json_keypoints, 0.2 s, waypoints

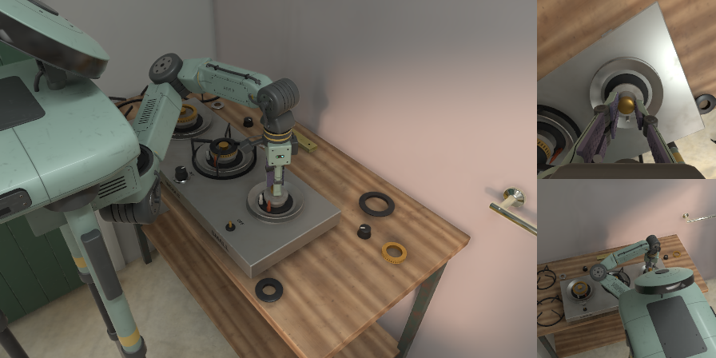R 549 -115 125, 0 0 -100, -50 -87 0, 25. Base. Camera 25 -737 840, 47 59 -65, 79 -62 1
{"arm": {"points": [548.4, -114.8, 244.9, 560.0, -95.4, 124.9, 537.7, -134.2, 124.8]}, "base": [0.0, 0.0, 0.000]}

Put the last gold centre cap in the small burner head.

{"arm": {"points": [548.3, -114.5, 243.1, 556.9, -100.4, 123.1, 540.5, -129.0, 123.1]}, "base": [0.1, 0.0, 0.000]}
